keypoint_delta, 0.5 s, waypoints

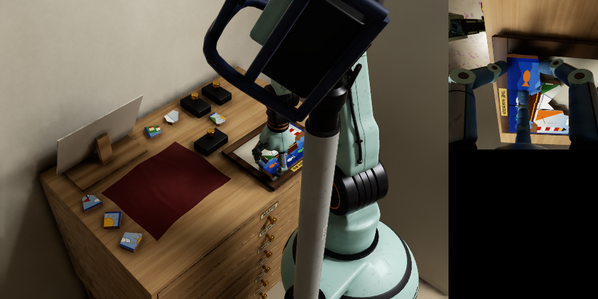R 149 982 978, 0 100 -1, -32 1 95, 48, tips 0 -32 146, 28 16 147, -27 16 147. Base. Camera 1027, 0 69 73, 100 0 0

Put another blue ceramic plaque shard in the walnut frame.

R504507503495501515504500487t500505498i493495498m506497499 B500500500
